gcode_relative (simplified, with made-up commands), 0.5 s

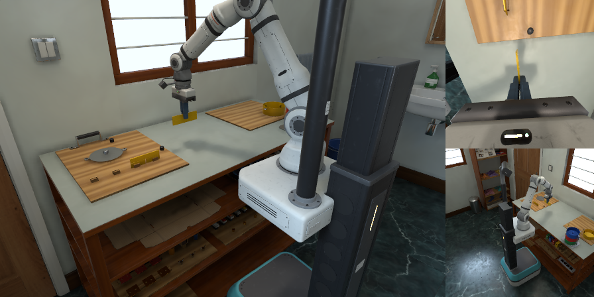R 552 168 153, 0 0 -100, 100 6 0, 2. Base. Camera -453 713 541, 72 -54 -43, -60 -80 -1

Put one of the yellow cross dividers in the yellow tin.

G91 G1 X17.9 Y-134.1 Z-0.8 A0.0 B0.0 C0.0 S0.0
